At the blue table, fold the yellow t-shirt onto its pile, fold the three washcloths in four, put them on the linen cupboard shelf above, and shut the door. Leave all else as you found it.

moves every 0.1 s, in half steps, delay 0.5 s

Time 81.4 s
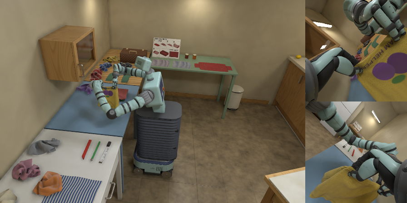C532 R425745694497596474486474405003t513522604i518537604m503538605e436744791 L394744697499588547502547412001t512471605i518458606m503457607e431758610

hold
hold
hold
hold
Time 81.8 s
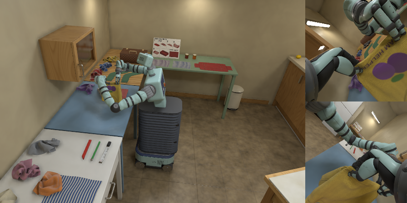C532 R428745715497596473486473405003t513522604i518537604m503538605e439744811 L397744718499589546502546411001t512471605i518458606m503457607e435758631

hold
hold
hold
hold
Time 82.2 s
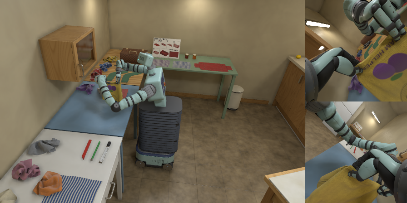C532 R428745715497597474486474404003t513522604i518537604m503538605e439744813 L397745718499588547503547412001t512471605i518458606m503457607e435758633

hold
hold
hold
hold
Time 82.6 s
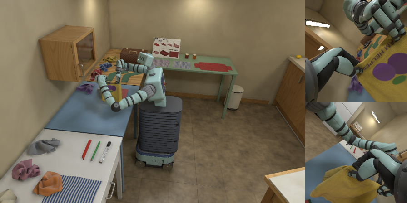C532 R428745717497596474486474405003t513522604i518537604m503538605e440744814 L397745719499588547502547412001t512471605i518458606m503457607e435758633

R508500501 L508500501498500500500
R514504502500498500500 L516506500494500499500
R520508503500496500500 L520510501490498501500
R524510501500496500500 L522512501490498501500
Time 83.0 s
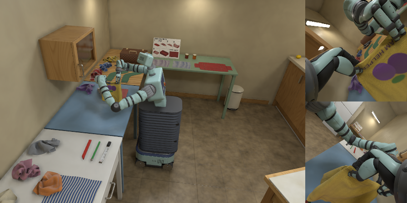C532 R428745716497596474486474405003t513522604i518537604m503538605e439744813 L397745719499588547502547412001t512471605i518458606m503457607e435758633

R526512501500496500500 L524512501490500501500
R526512501500496500500 L524512499488500500500
R522508501 L520510501490500499500
R516506500500498500500 L516506502494500499500
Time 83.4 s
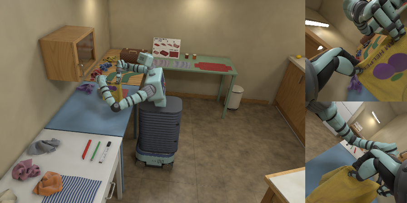C532 R429746716497597474486474404003t513522604i518537604m503538605e440744814 L398746719499589545503545411001t512471605i518458606m503457607e436757632

R510502501 L512502502496500499500
hold
hold
hold
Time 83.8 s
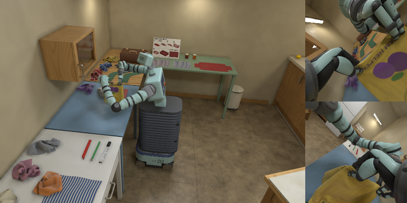C532 R434749716498597474489474404003t513522604i518537604m503538605e440746815 L403749718498593537503537407001t512471605i518458606m503457606e437756630

hold
hold
hold
Ri496478485
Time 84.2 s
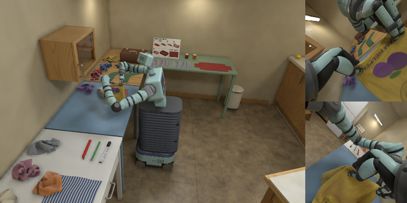C532 R436750716498597474490474404003t513522604i518537604m503538605e440747815 L405751718499594534504534406001t512471605i518458606m503457606e437755629

hold
hold
hold
hold
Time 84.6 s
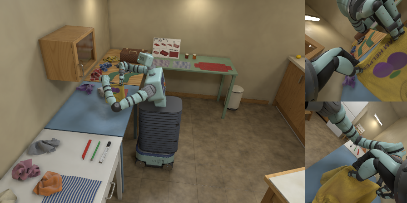C532 R436750716498597474490474404003t513522604i518537604m503538605e440747815 L405751718499594534504534406001t512471605i518458606m503457606e437755629

hold
hold
hold
hold
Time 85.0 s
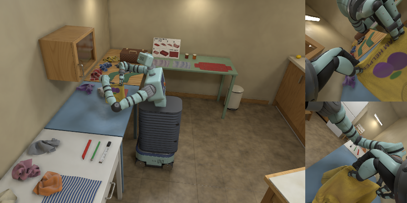C532 R436750716498597474490474404003t513522604i518537604m503538605e440747815 L405750718499594534504534406001t512471605i518458606m503457606e437755629

R502498502 L502496502
R503498506 L501496506
R503496510500500502500 L503496510498500500500
R502496516 L502496516496500501500
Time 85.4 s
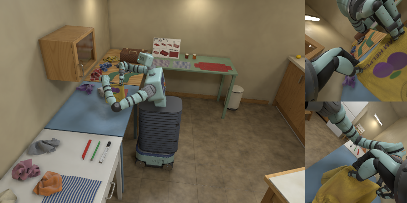C532 R436750716498597474490474404003t513522604i518537604m503538605e440747815 L405750718499594534504534406001t512471605i518458606m503457606e437755629

R503498521 L501498522496500501500
R503498525 L503498527494498499500
R502500531498500500500 L502498529494498499500
R502500533 L502500533492500501500
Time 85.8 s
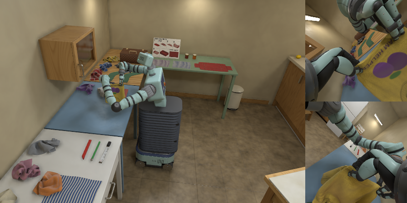C532 R436751717498597474490474404003t513522604i518537604m503538605e441747816 L405750719499594534504534406001t512471605i518458606m503457606e437755630

R501500536 L503498539492500501500
R503502539 L503498541492500501500
R503504539498498502500 L503502539490500501500
R501506538496498501500 L501506538488500500500
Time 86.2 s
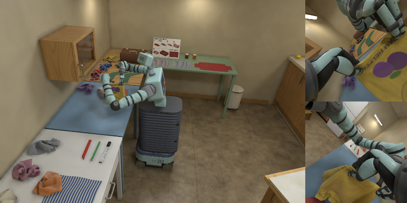C532 R436751721497597474490474404003t513522604i518537604m503538605e442748819 L405751723499595531504531405001t512471605i518458606m503457606e434753633

R501510536496500499500e526532530 L501510538488500500500
R503514537496500499500 L503514539488500500500
R503516537 L503516537490500501500i496526484
R503518535496500499500 L503516537490500499500
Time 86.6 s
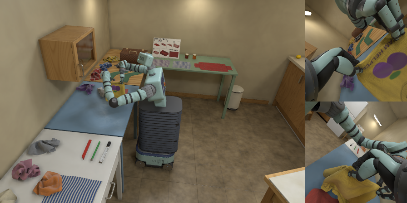C532 R436751729497596473490473404003t513522604i518537604m503538605e446750826 L405751731499597525504525403001t512471605i518458605m503457606e430750640

R502520533496500501500 L501518534488500500500
R502522533496500501500 L503520535488500500500
R504522533 L504520533488500500500
R504520533498500500500 L504520533488500500500
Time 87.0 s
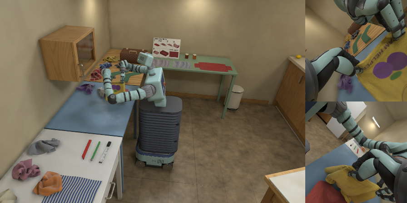C532 R436754737497595470491470405003t513522604i518537604m503538605e452755834 L405754739499599515504515401001t512471605i518458605m503457606e427747648

R504520531496500499500 L504520531490500501500
R504522529496500499500 L504522531490500501500
R502524529498500502500 L504522531488500500500
R502524529496500501500 L504524529488500500500
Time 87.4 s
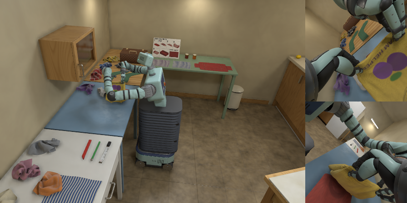C532 R436759745496594467491467406003t513522604i518537604m503538605e460761840 L405759747500600507504507400001t512471605i518458605m503458606e424745657

R505526527 L503524527490498501500
R505526527498500500500 L503526527490498499500
R505526527496500499500e537532507 L505526527488500498500
R505526527496500499500 L506526529488500500500
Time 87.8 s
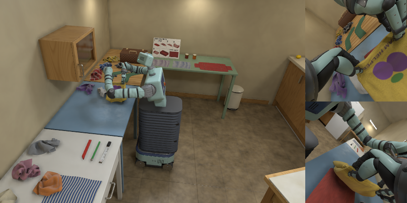C532 R436764752496593464491464407003t513522604i518537604m503538605e468766845 L405764754500600498504498400001t512471605i518458605m503458606e423744665

R505526527498500502500 L506524529490500501500
R505526527498500502500 L505524527490498501500
R505526525496500499500 L505526525490498501500
R505526525496500499500 L505526525490498501500
